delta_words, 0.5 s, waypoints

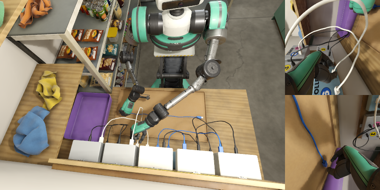R -279 991 335, -70 71 6, -9 0 -100, 10, tips 15 29 124, 15 64 126, 7 43 74, -10 40 66, -21 39 60. L -143 825 110, -17 68 -72, 99 11 -12, 6, tips 15 -32 124, 15 -63 125, 6 -43 74, -10 -40 66, -22 -39 59. Base. Camera 1034, -13 90 41, 99 14 0

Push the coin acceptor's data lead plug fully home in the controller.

R right 0 close 1t500501501i500500500m499500499r500500500l500500500 L right 3 down 4 near 1 tipaway 0 close 6t500496500i500507500m500500500r500500499l501500499 B500500500
